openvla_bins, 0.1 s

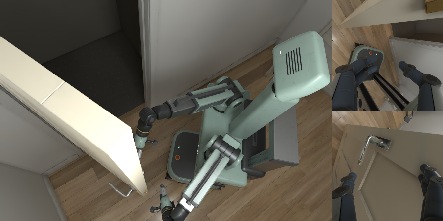R -156 229 1038, -32 84 43, 8 48 -87, 126, tips 0 -75 145, 12 75 146, -12 74 147. L -20 453 1203, -17 -29 94, -10 -94 -31, 45, tips 0 32 145, 12 -30 147, -12 -30 147. Camera 2229, 6 -40 -91

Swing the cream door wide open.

118 143 121 125 128 132 255 128 128 128 128 128 128 128 128 128 128 128 128 128 128 128 91 128 128 128 128 128 128 128 128 128
